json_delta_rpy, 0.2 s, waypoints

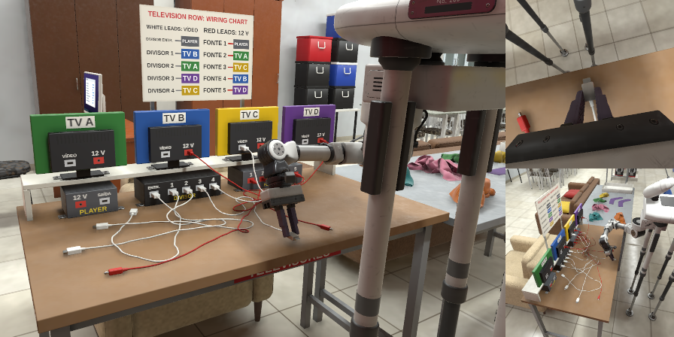R 426 126 31, -49 2 -87, 1 100 2, 20. Base. Camera -398 771 467, 82 -52 -25, -53 -85 3

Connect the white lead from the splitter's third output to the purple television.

{"arm": {"position": {"x": 11.1, "y": -16.6, "z": 36.0}, "rotation": {"roll": 0.5, "pitch": 0.1, "yaw": -7.0}, "grip": 0.00}, "base": {"forward": 0.2, "left": -0.1, "turn_left": 0.0}}
